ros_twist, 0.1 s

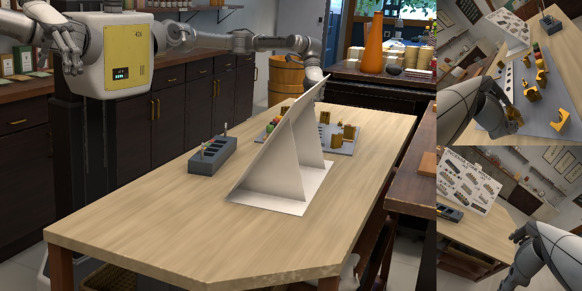R 398 -492 1139, 0 0 -100, 100 0 0, 104, tips 9 -10 133, 25 112 135, 6 113 135, -11 113 131. L 589 493 913, 0 0 -100, -71 70 0, 17, tips 15 -26 134, 17 -73 135, 7 -47 75, -11 -44 67. Base. Camera 1367 -1226 1337, -54 78 -31, 81 58 4

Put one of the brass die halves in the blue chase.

right_twist: {linear: {x: 0.000, y: 0.000, z: 0.000}, angular: {x: 0.00, y: 0.00, z: 0.00}}
right_gripper: {position: 0.104}
right_thumb: {thumb_x: 0.000, thumb_y: 0.000, thumb_z: 0.000}
right_index: {index_x: 0.000, index_y: 0.000, index_z: 0.000}
right_middle: {middle_x: 0.000, middle_y: 0.000, middle_z: 0.000}
right_ring: {ring_x: 0.000, ring_y: 0.000, ring_z: 0.000}
left_twist: {linear: {x: -0.002, y: -0.178, z: 0.150}, angular: {x: 0.01, y: -0.01, z: 0.27}}
left_gripper: {position: 0.002}
left_thumb: {thumb_x: 0.000, thumb_y: -0.009, thumb_z: 0.000}
left_index: {index_x: 0.000, index_y: 0.000, index_z: 0.000}
left_middle: {middle_x: 0.000, middle_y: 0.000, middle_z: -0.012}
left_ring: {ring_x: 0.000, ring_y: 0.000, ring_z: -0.017}
cmd_vel: {linear: {x: 0.000, y: 0.000}, angular: {z: 0.00}}
